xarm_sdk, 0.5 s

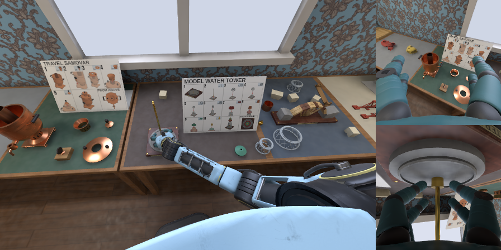R 555 -18 57, 76 12 -64, -16 99 0, 37, tips 19 -27 131, 19 26 131, -19 27 131, -19 -27 131. L 471 501 508, 91 16 -38, 17 -98 0, 112, tips 19 66 131, 19 -66 131, -19 -66 131, -19 66 131. Base. Head -18 54. Camera 123 -20 722, 56 -18 -81, -31 -95 0
right.set_servo_cartesian([555.0, -18.4, 56.9, -179.8, 50.0, -170.6])
right.set_gripper_position(280)
right.move_thumb(18.8, -26.7, 130.7)
right.move_index(18.6, 26.3, 131.2)
right.move_middle(-18.6, 27.1, 131.2)
right.move_ring(-18.6, -27.0, 131.1)
left.set_servo_cartesian([470.8, 501.3, 508.2, 179.6, -67.9, 10.3])
left.set_gripper_position(850)
left.move_thumb(18.6, 66.1, 131.1)
left.move_index(18.6, -66.0, 131.1)
left.move_middle(-18.6, -66.0, 131.1)
left.move_ring(-18.6, 66.1, 131.0)
base.move(0.0, 0.0, 0.0)
head.move(-18.0, 54.0)

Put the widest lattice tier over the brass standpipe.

right.set_servo_cartesian([472.5, -41.5, 93.8, -188.6, 49.8, -186.4])
right.set_gripper_position(739)
right.move_thumb(18.8, -61.4, 130.8)
right.move_index(18.6, 61.4, 131.3)
right.move_middle(-18.6, 61.2, 131.2)
right.move_ring(-18.6, -61.7, 131.2)
left.set_servo_cartesian([470.3, 501.2, 508.5, 179.8, -67.9, 10.2])
left.move_index(18.6, -66.2, 131.0)
left.move_middle(-18.6, -66.2, 131.0)
left.move_ring(-18.6, 66.2, 131.0)
head.move(-18.1, 53.9)
